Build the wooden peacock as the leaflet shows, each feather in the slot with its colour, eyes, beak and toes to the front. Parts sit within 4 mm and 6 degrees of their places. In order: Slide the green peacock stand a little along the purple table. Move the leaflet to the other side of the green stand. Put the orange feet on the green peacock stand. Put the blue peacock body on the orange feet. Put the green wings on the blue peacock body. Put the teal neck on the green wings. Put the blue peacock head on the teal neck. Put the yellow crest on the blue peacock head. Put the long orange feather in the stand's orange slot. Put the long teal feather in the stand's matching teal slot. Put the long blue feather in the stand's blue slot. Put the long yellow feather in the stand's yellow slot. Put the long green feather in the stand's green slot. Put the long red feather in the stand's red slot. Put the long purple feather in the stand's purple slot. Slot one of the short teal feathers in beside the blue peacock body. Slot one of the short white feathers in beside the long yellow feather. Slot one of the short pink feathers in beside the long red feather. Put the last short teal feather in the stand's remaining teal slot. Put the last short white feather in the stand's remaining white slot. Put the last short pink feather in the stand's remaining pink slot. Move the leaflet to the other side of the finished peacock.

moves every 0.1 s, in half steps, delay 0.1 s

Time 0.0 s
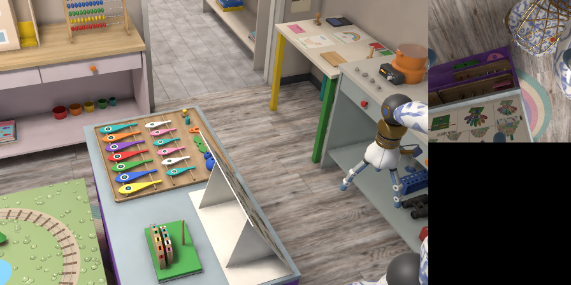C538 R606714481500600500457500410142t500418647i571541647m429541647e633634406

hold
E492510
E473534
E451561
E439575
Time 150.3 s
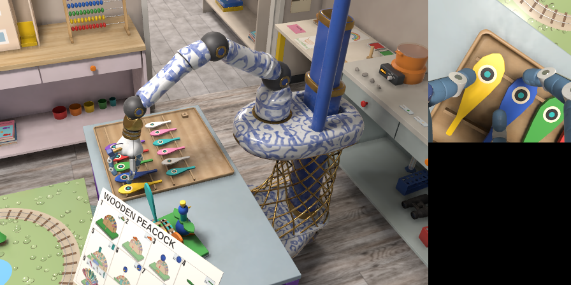C538 R423767548489598487459507591059t500462646i532519647m468518646e493676595

R495514542518506482500
R500506520
R502502506504500498500
R502500500
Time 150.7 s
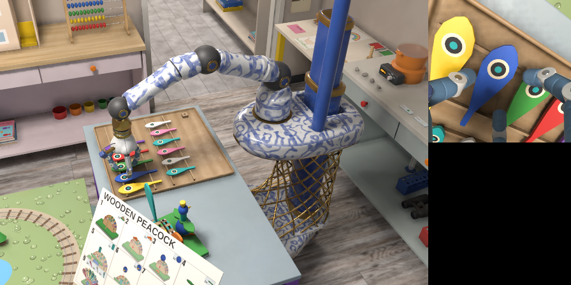C538 R422770556499600498462501593059t500462646i532519647m468518646e490682594

hold
hold
R500506500t500498500i502501500m498501500
R500514500
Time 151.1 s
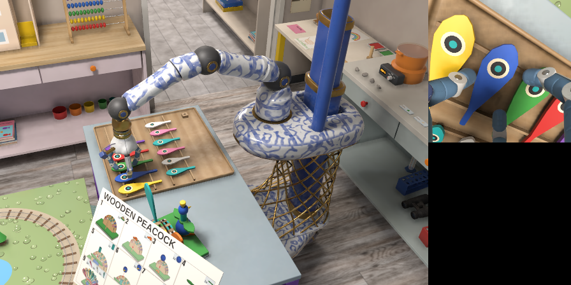C538 R422770556499600499462500593059t500462646i532519647m468518646e490682594

R502526500
R502532500
R500526500
R500516500
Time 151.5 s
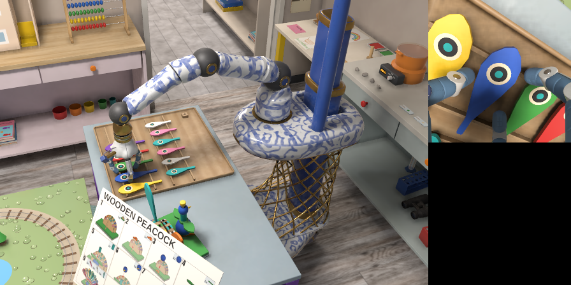C538 R422776556499600499462500593063t500460646i534520647m466519646e489685593

R500506500
hold
hold
R494498494t500505500i496497500m504498500
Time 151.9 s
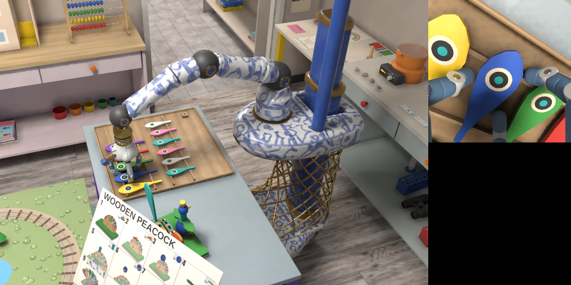C538 R422777556499600499462500593063t500460646i534520647m466519646e489685593

R490498488
Ri496497500m504498500
Rt500505500i495497500m504498500
Rt500499500i500499500m504498500
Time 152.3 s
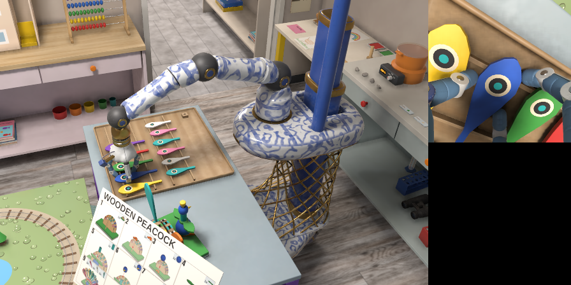C538 R421777555499600499462500593054t500465646i530518647m470518646e488688592

Rt500499500m501499500
R500494500t500504499i495496498m503498499
R500490500t500508498i491495497m505497498
R500482500i492496498m506496498
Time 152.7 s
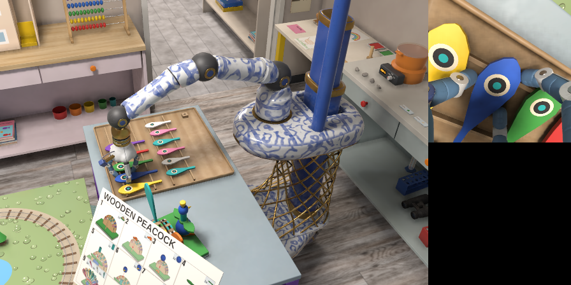C538 R421777555499600499462501593053t500464647i530517647m472517646e488687592

R500476500i495495499
R500472500m503496499
R500470500
R500474500i496494498
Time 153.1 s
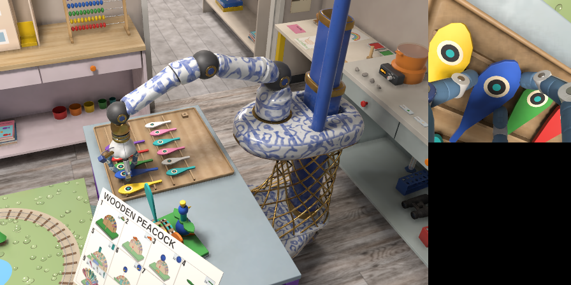C538 R421771554499600499462501593049t500465646i527517646m474516646e489684593

R500480500
R500490500
Ri497493498
hold
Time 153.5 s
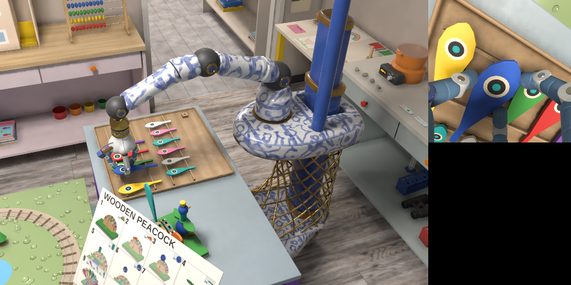C538 R421768554499600499462501593049t500465646i527517646m474516646e490684593

hold
R500494488494504506500
R498486470488506514500
R501476450478510524500
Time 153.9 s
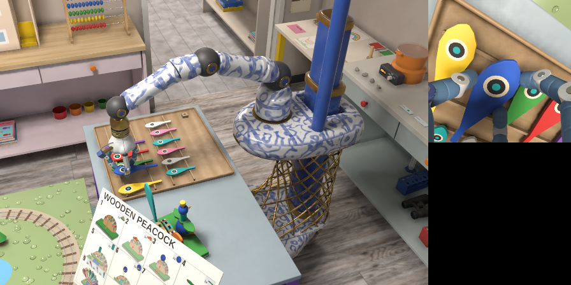C538 R420767552496600496464502593049t500465646i527516646m474516646e492680593

R503470432470514532500i497494499m501496500
R509462426462516540500
R517460424457518543500
R525458430455518543500
